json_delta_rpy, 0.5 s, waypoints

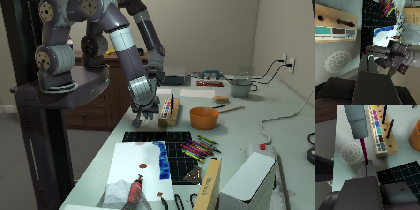R 379 -122 67, -1 71 -71, 100 0 -1, 7. L 381 -58 121, 0 -71 -70, 0 -70 71, 7. Base. Camera 539 -1031 442, -13 93 -34, 99 13 -1

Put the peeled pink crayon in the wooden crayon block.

{"right": {"position": {"x": 0.3, "y": -5.3, "z": 1.3}, "rotation": {"roll": 0.1, "pitch": 0.1, "yaw": -0.3}, "grip": 0.32}, "left": {"position": {"x": 0.4, "y": 4.8, "z": 3.8}, "rotation": {"roll": -0.1, "pitch": 0.0, "yaw": 0.0}, "grip": 0.04}, "base": {"forward": -0.1, "left": 0.0, "turn_left": 0.0}}
